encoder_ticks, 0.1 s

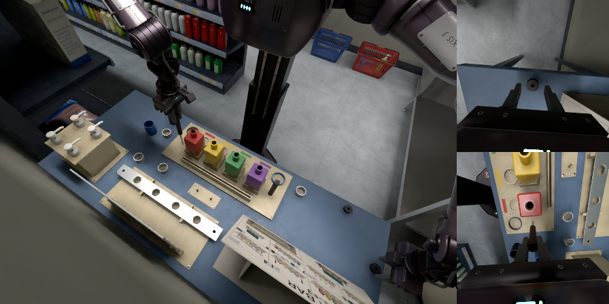R joints 98 43 -124 124 -63 -11 77, 342 -169 164, 0 -1 -100, 100 0 0, 16. L joints 69 64 -123 48 -41 24 -3, 385 632 30, -1 0 -100, 100 -1 -1, 47. Torso joints 892. Base. Camera 677 227 719, -48 -25 -84, -53 85 4
3161,2542,635,3464,1331,1921,2919,16,2831,2782,646,2599,1579,2320,2019,47,892,0,0,2048

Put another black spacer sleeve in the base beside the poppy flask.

3100,2526,617,3415,1380,1879,2882,0,2831,2781,646,2598,1579,2321,2019,47,892,0,0,2048
